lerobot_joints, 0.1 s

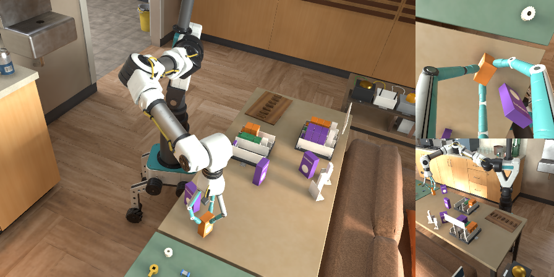R joints 52 120 -71 72 -62 75 -10, 225 -793 878, 1 -1 -100, -79 62 -1, 36, tips 0 -18 196, 26 9 199, -26 10 199. Torso joints 235. Base. Camera 211 -1506 1781, -1 78 -63, 99 8 8
{"j1.pos": 51.8, "j2.pos": 119.8, "j3.pos": -71.4, "j4.pos": 71.9, "j5.pos": -61.8, "j6.pos": 74.6, "j7.pos": -9.6, "grip.pos": 20, "thumb_x.pos": 0.0, "thumb_y.pos": -17.6, "thumb_z.pos": 196.5, "index_x.pos": 26.0, "index_y.pos": 9.3, "index_z.pos": 198.9, "middle_x.pos": -25.9, "middle_y.pos": 9.7, "middle_z.pos": 198.7, "t1.pos": 235.2, "forward.pos": 0.0, "left.pos": 0.0, "turn_left.pos": 0.0}

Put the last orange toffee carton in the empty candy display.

{"j1.pos": 50.2, "j2.pos": 121.6, "j3.pos": -66.8, "j4.pos": 72.1, "j5.pos": -61.4, "j6.pos": 78.5, "j7.pos": -9.8, "grip.pos": 12, "thumb_x.pos": 0.0, "thumb_y.pos": -12.8, "thumb_z.pos": 194.8, "index_x.pos": 4.0, "index_y.pos": 3.4, "index_z.pos": 192.9, "middle_x.pos": -4.9, "middle_y.pos": 3.8, "middle_z.pos": 192.7, "t1.pos": 235.2, "forward.pos": 0.0, "left.pos": -0.2, "turn_left.pos": 0.0}
